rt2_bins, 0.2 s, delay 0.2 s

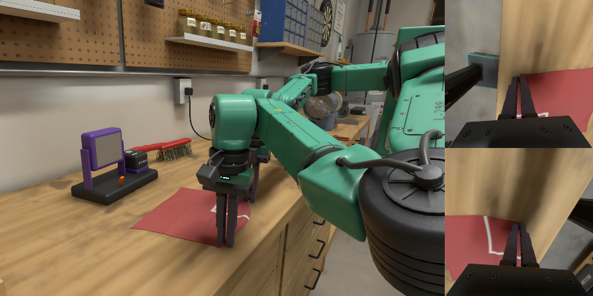R 375 100 913, 0 1 -100, -97 -24 0, 6. L 329 284 913, 0 1 -100, 97 24 0, 6. Camera 103 660 1207, 52 -81 -27, -84 -54 3

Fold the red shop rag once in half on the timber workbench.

0 130 129 128 128 128 128 252 130 128 128 128 128 128 232
